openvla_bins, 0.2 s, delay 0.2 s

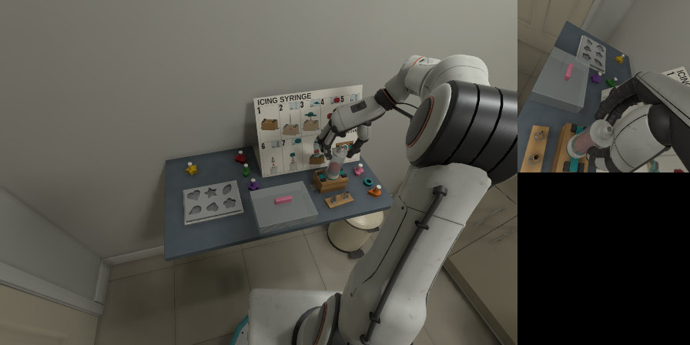R 268 -66 775, 0 65 76, -100 -5 5, 46, tips 21 32 177, 34 100 178, 9 100 178, -14 57 94, -31 55 85. Base. Head 2 50. Camera 719, 0 -65 -76

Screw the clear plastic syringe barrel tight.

127 127 128 128 130 131 72 128 128 129 128 129 128 128 125 128 128 128 128 128 128 128 128 128 128 128 128
